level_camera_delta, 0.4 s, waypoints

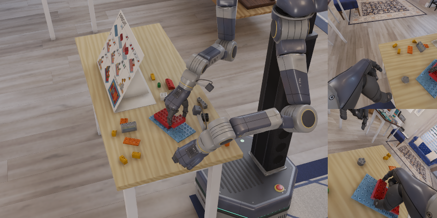R 31 1053 1148, 0 100 0, -78 0 -62, 39, tips 15 11 124, 15 84 125, 6 45 62, -10 43 56, -22 41 51. L 59 999 904, 7 82 56, 89 -31 35, 47, tips 15 -4 124, 15 -89 125, 6 -43 74, -10 -40 66, -21 -39 60. Base. Camera 1111, -1 66 75, 100 2 0

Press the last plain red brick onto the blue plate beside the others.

R499504500500499500484t501518498i501481498m500499501r500500500l501499501 L500500500500500500499t499500500i501501500m500500500r500500500l500500499 B500500500
